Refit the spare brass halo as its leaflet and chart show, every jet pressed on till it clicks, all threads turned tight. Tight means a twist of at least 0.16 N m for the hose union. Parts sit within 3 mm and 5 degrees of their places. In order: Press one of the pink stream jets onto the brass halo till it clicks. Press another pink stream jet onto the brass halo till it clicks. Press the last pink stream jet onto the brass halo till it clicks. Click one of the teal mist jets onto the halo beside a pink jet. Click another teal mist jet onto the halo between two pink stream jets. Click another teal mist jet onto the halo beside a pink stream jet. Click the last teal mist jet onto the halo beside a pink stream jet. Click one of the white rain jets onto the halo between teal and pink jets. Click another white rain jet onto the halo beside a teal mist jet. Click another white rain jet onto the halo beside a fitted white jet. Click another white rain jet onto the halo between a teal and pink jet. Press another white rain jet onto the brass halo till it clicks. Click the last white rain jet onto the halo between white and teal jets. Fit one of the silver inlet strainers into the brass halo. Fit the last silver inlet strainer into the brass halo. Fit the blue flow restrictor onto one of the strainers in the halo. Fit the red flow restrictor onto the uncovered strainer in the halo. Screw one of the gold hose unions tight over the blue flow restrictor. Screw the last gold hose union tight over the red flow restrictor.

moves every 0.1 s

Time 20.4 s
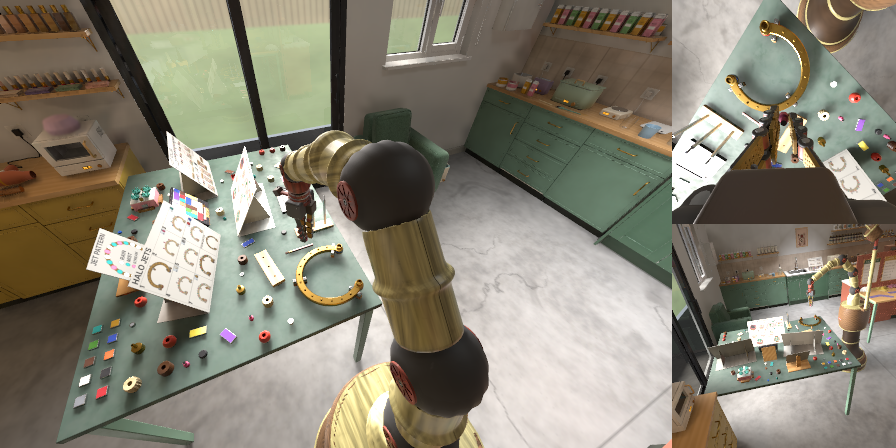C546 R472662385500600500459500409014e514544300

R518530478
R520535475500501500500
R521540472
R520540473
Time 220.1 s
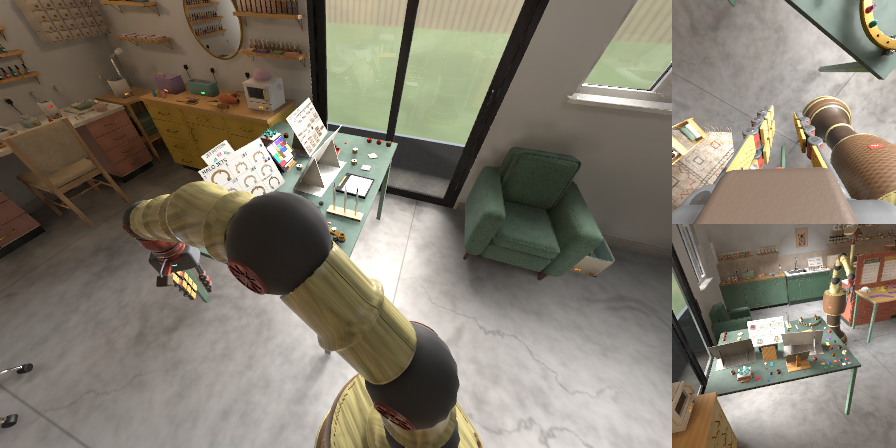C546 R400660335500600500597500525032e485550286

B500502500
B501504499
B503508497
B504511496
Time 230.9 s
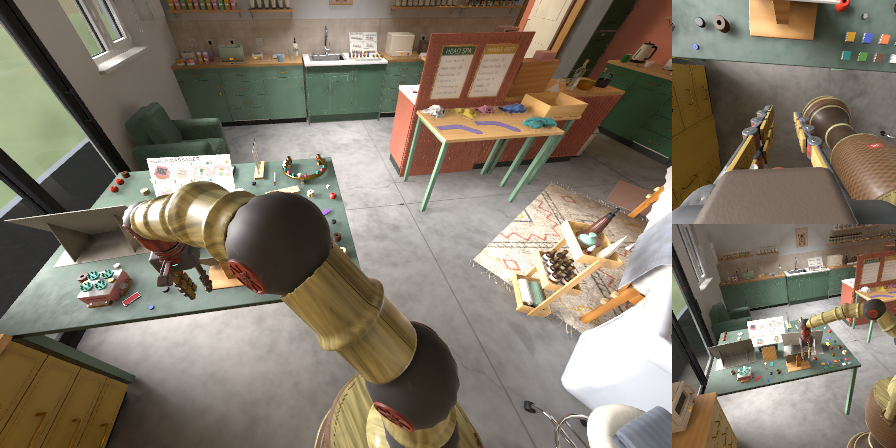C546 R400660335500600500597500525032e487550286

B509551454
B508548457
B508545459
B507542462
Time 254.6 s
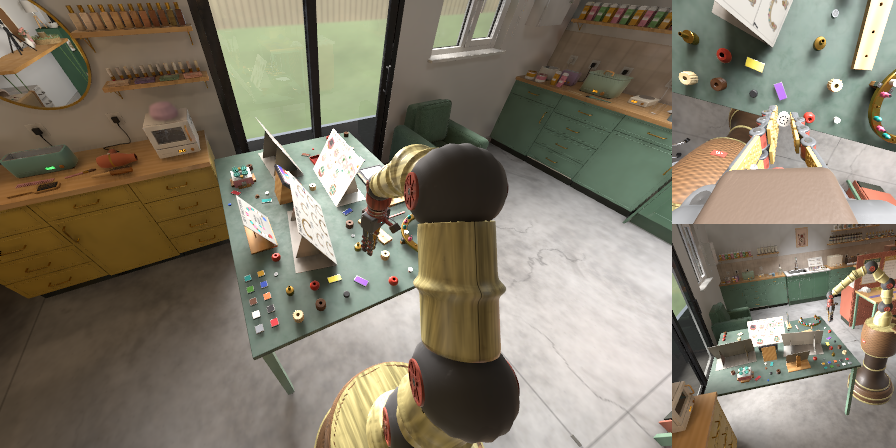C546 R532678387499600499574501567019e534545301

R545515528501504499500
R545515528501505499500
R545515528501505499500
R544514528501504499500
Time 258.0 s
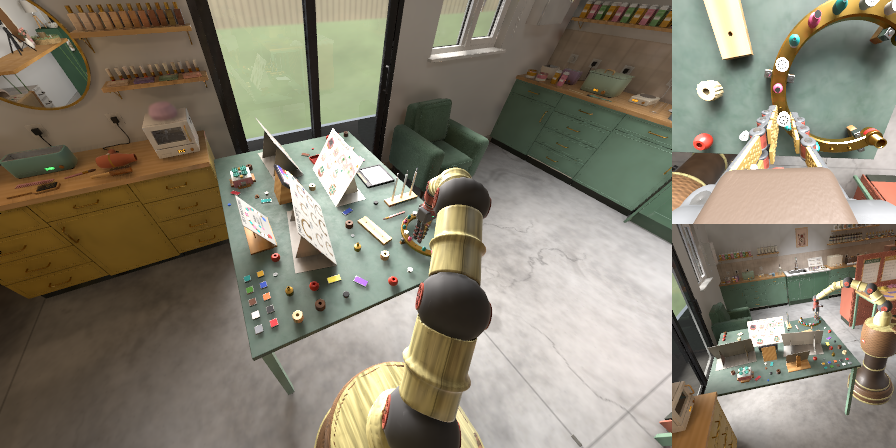C546 R594711428500600500587500549019e565586342

R495516497
R495519497
R498514498
R499510498
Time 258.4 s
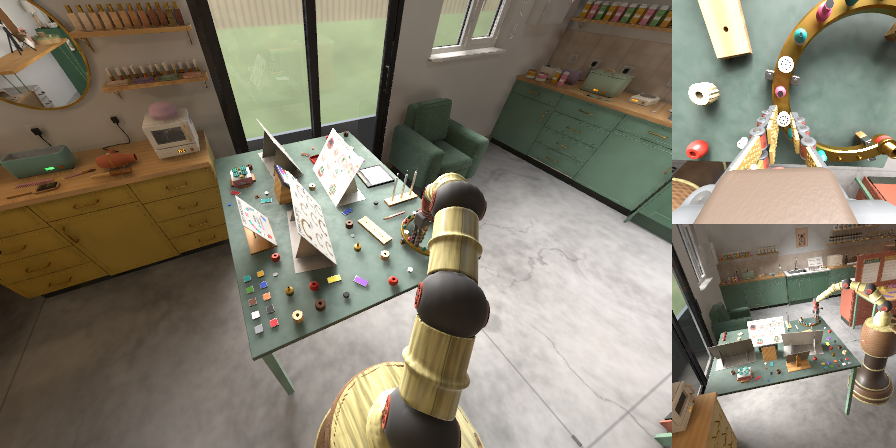C546 R593718427500600499587500549019e565590343

R499506498
R500502499
hold
hold
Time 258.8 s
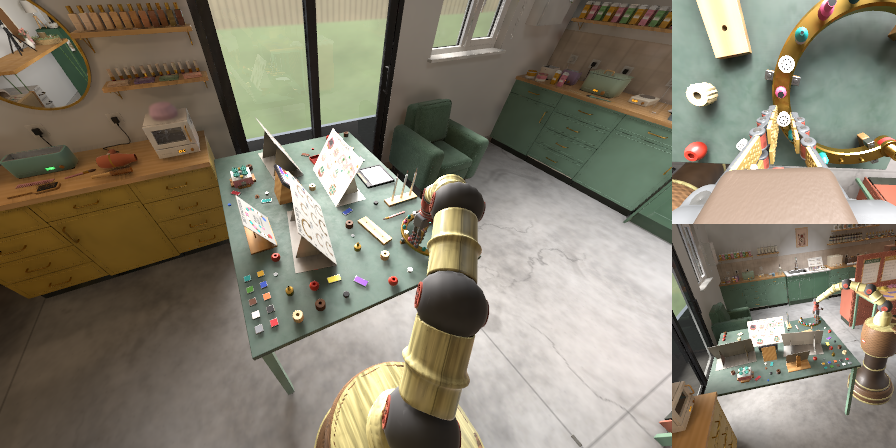C546 R593719428500600499587500549019e566591345

R500503498
R499504498
R499507498
R499509498
R499511497
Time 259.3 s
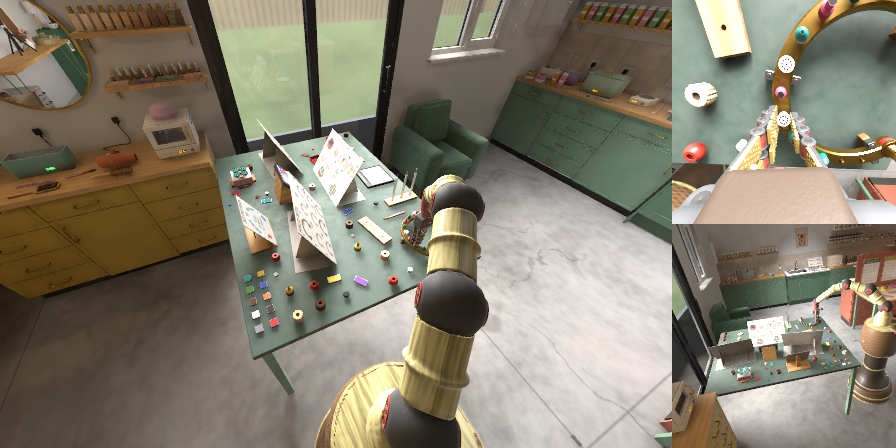C546 R593720428500600500587500549019e566592346

R499513497
R499514497
R500512498
hold
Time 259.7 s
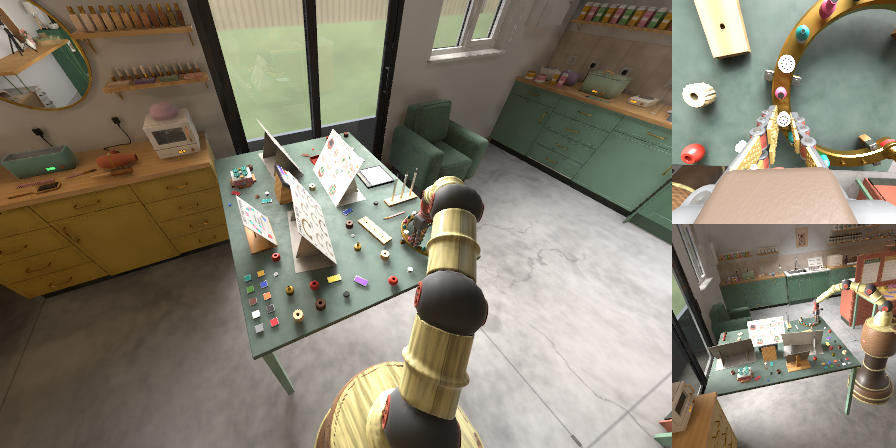C546 R593721429500600500587500549019e566593347

R499511498
R499508498
R499503498
R499500498
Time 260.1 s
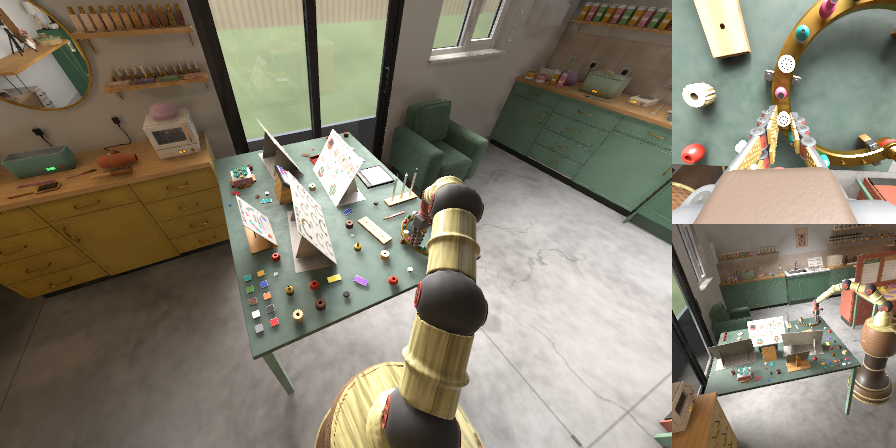C546 R593721429500600500587500549019e566593346

R499496498
hold
hold
R499496498501500500513
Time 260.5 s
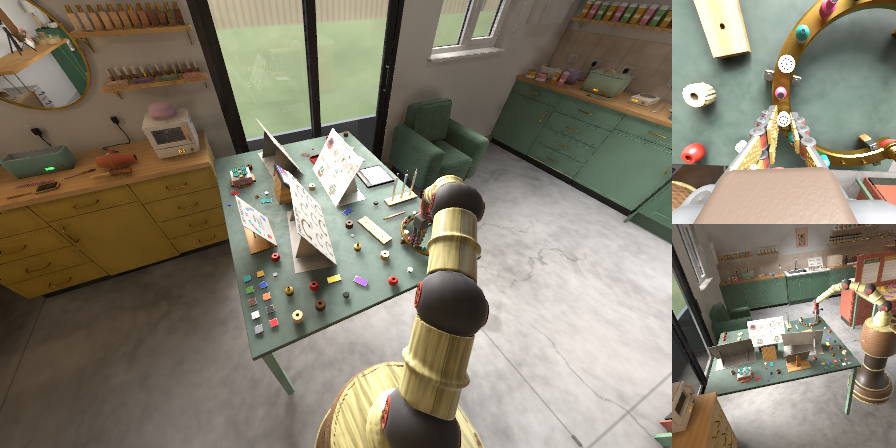C546 R592721427500600499587500549019e565592344

hold
hold
hold
hold
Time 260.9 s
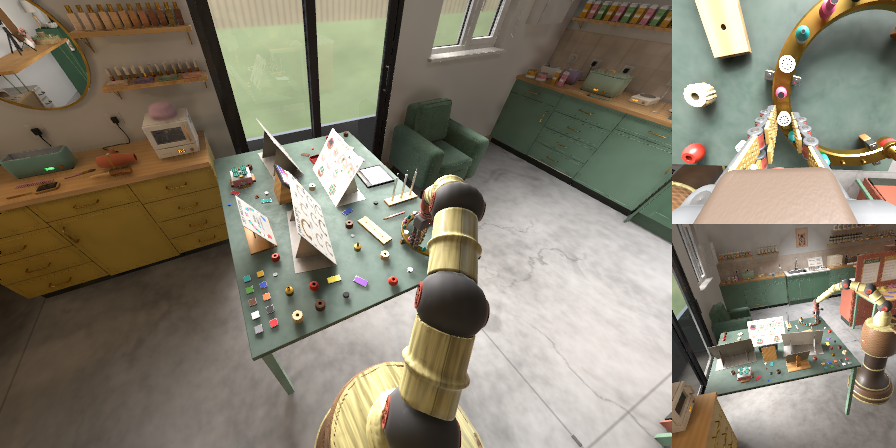C546 R592720427500600500587500549027e565591344

R500498499
hold
hold
R500492498
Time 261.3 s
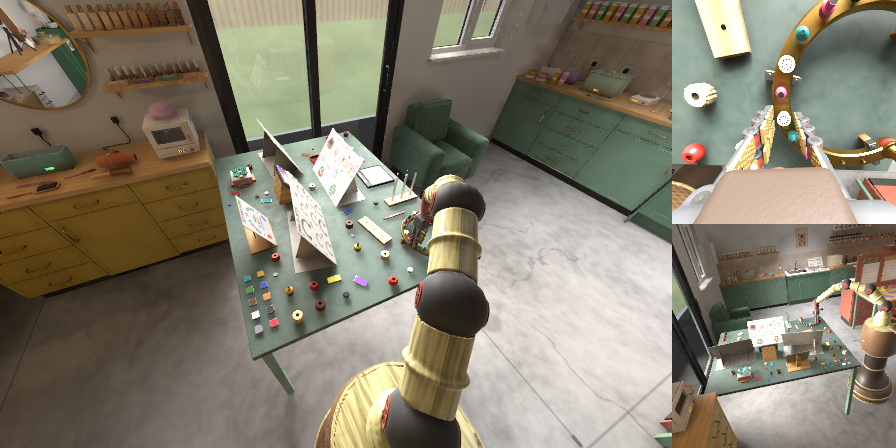C546 R593720427500600500587500549032e565591344

R499480498
R499466498
R499457497
R497457487499502500500
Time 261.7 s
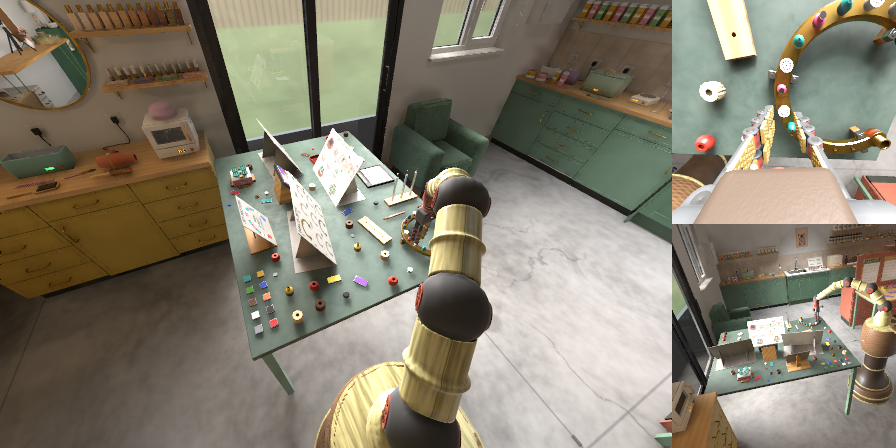C546 R592709427500600501587500549032e564584340

R494466471499506500500
R491477462500508500500
R491486462500507500500
R494492472499505500500
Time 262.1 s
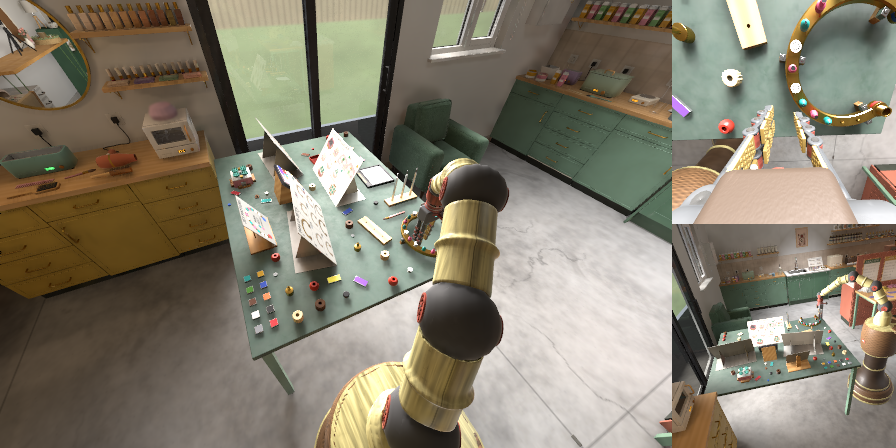C546 R590698414500600501591499541032e561570330

R496496483499503500500
R498498492
hold
hold
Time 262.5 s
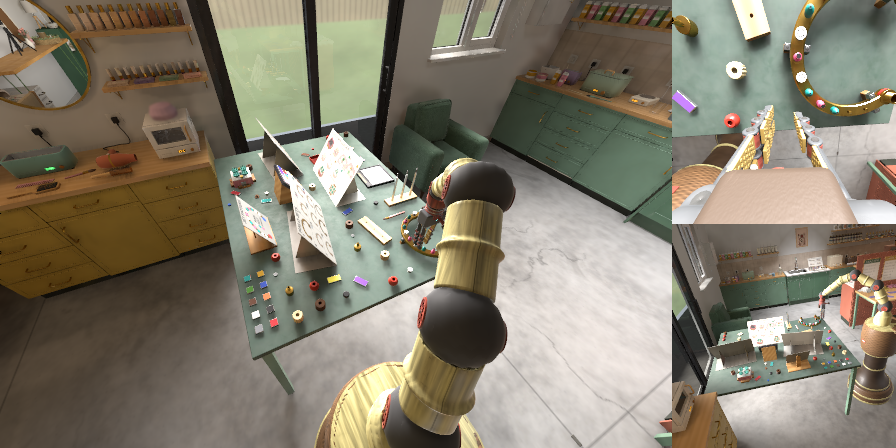C546 R589698410500600500592499538032e561568327

hold
R499497498500501500500 B500501499
B498505496
B496511492
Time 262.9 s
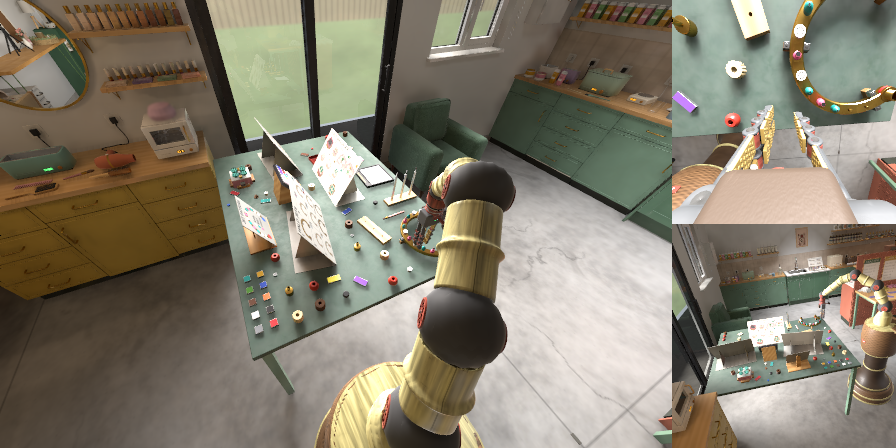C546 R588698409500600500593500538032e560568327

B494517488
B493523484
B491529480
B489534476
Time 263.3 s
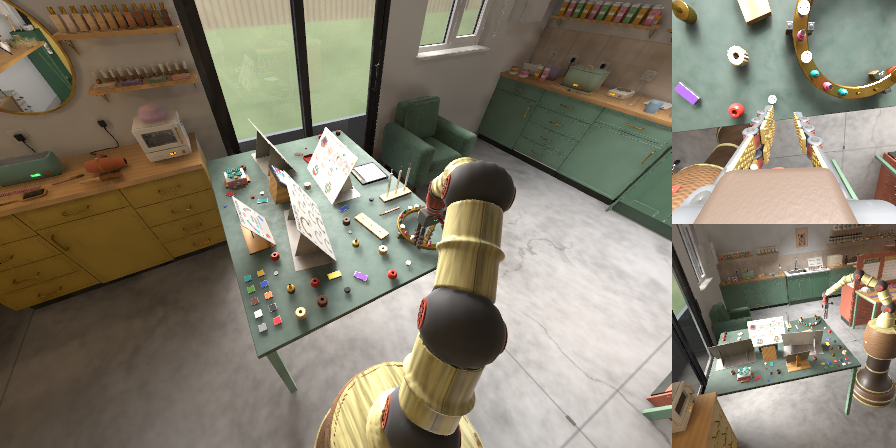C546 R588697409500600500593500538032e560567328

B487539472
B486544469
B485549466
B483553463
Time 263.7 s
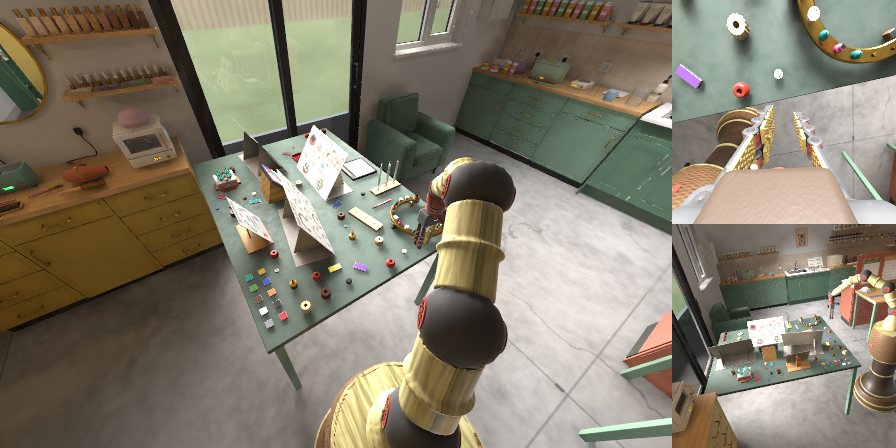C546 R588698409500600500593500538032e561568329

B482557460
B482560458
B481563456
B480565454
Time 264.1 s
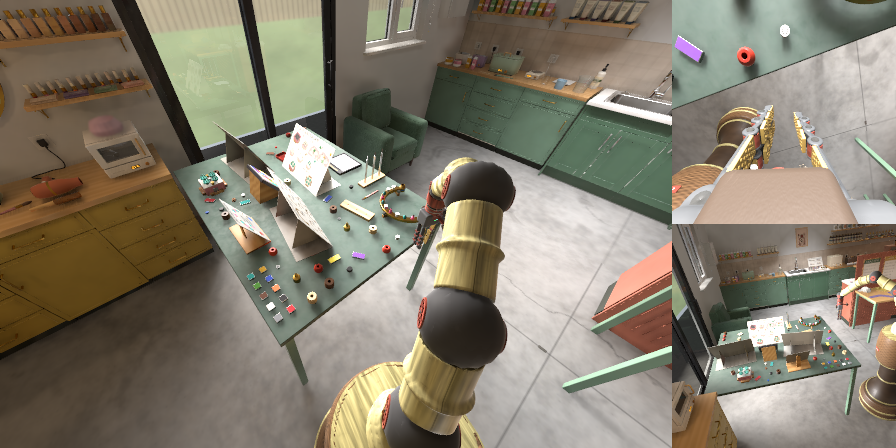C546 R588697410500600500593500538032e560568327

B480567452
B480568452
B479569452
B479569452
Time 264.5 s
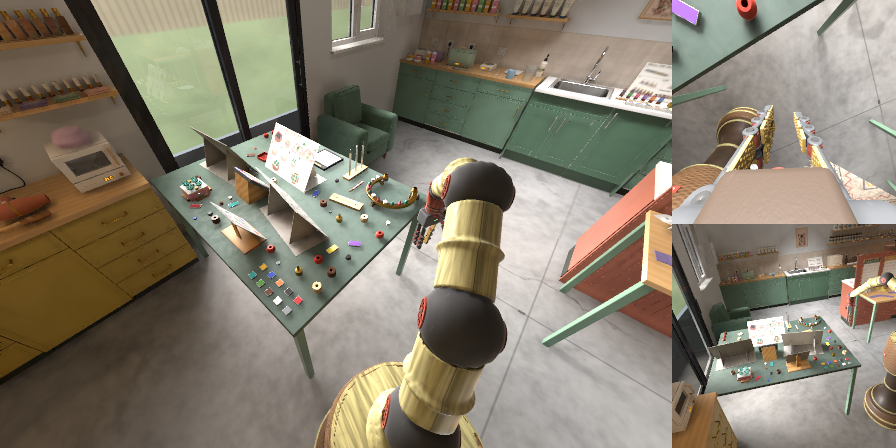C546 R588697410500600500593500538032e560568328

B480569451
B480568452
B480567453
B480564455
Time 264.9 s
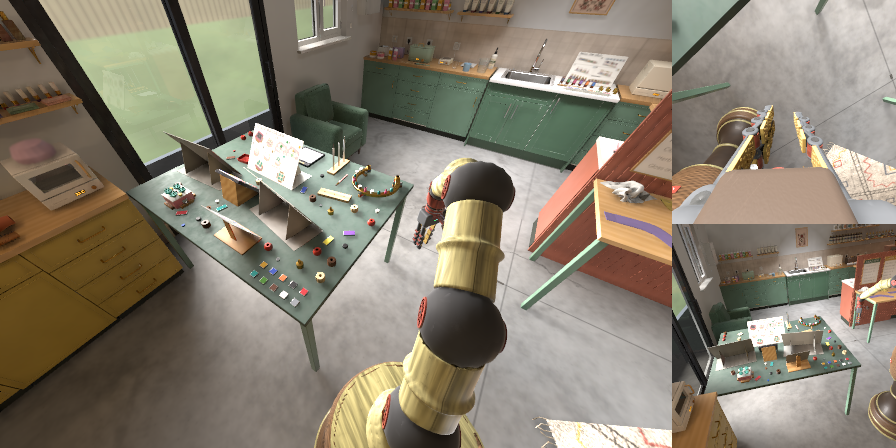C546 R588697410500600500593500538032e562568331

B481562456
B482559458
R500499499 B483556461
B484552464
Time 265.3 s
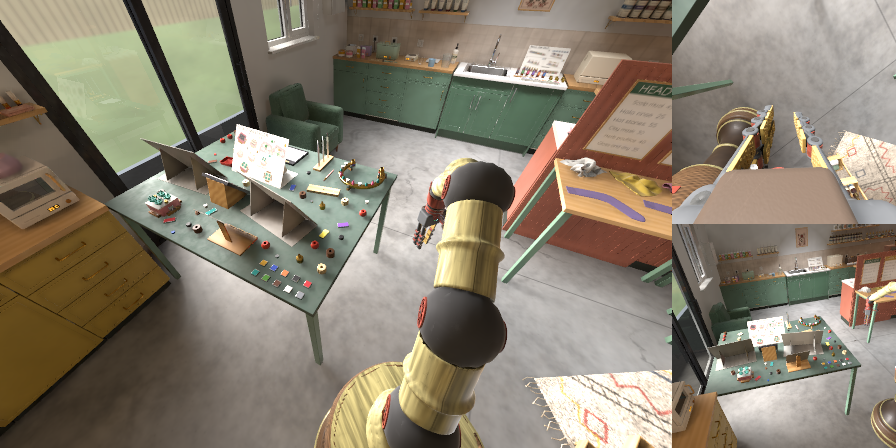C546 R589698410500600500593500538032e562568331

B485547467
B487542470
B488538473
B489533477
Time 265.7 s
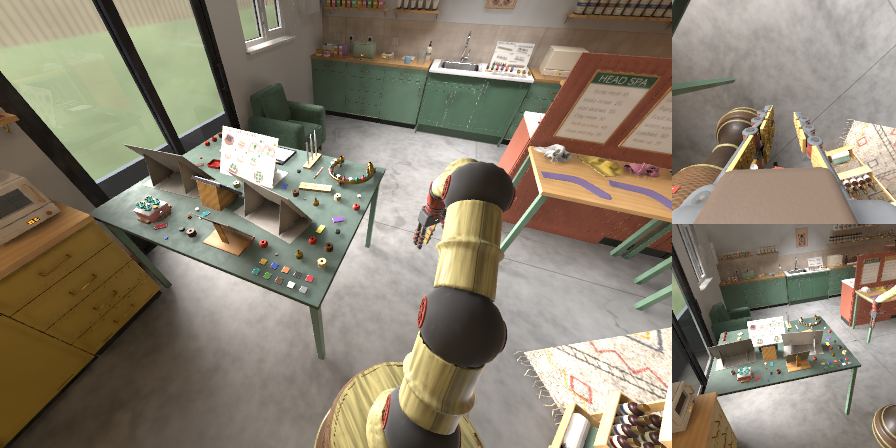C546 R589698410500600500593500538032e562568330

B491527481
B493521485
B495515489
B497509493
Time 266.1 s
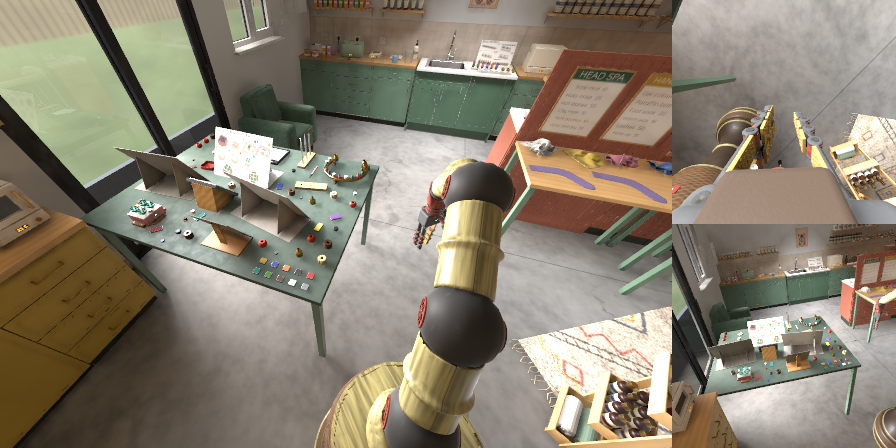C546 R589698410500600500593500538032e562568329

B499504497
B501504498
B504508496
B507513492
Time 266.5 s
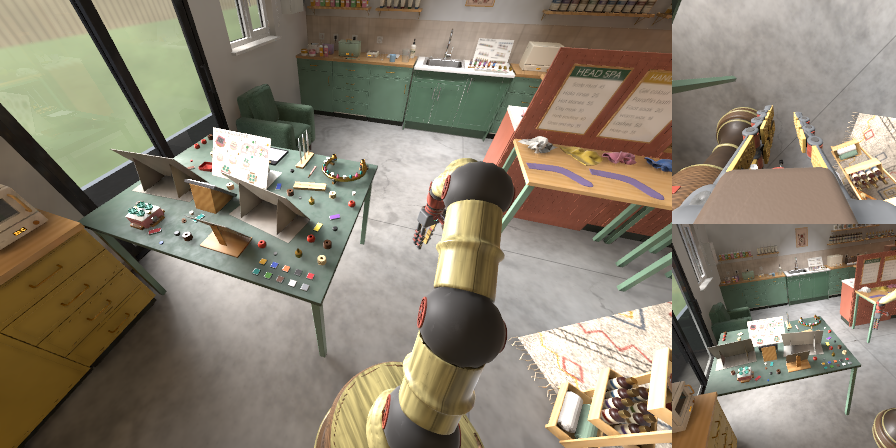C546 R588698410500600500593500538032e560568328

B509519489
B511524485
B514529482
B516534479
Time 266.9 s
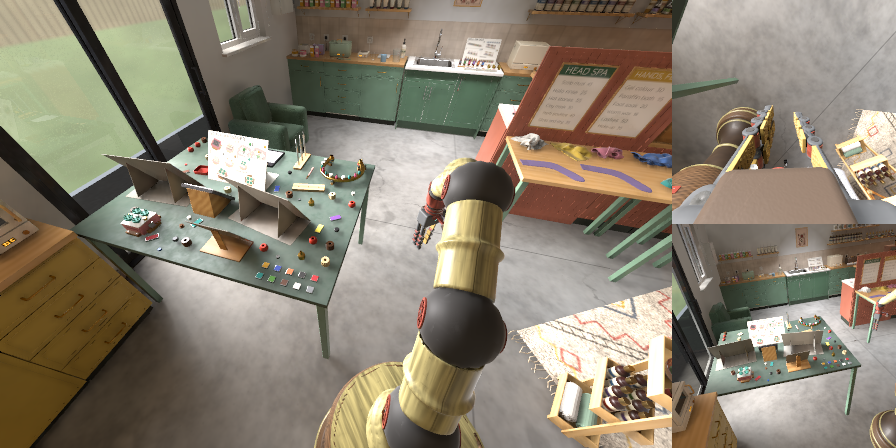C546 R588698410500600500593500538032e561568328

B518539477
B521543474
B523547472
B525551469
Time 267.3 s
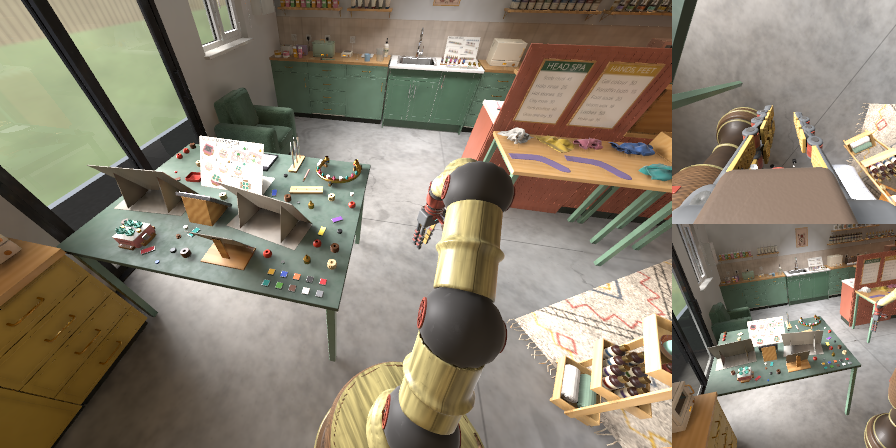C546 R588698410500600500593500538032e560568328

B527554467
B529558465
B530561464
B531563462
